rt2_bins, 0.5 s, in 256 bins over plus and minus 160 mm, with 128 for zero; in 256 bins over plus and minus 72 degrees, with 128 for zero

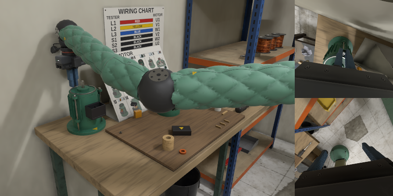R 686 -276 1133, 0 0 -100, 0 -100 0, 110. L 690 978 973, 0 0 -100, 58 -82 0, 9. Base. Camera -301 958 1296, 89 -27 -38, -29 -96 0

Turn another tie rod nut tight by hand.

0 128 128 128 128 128 128 0 128 126 128 128 127 64 240 128 128 128
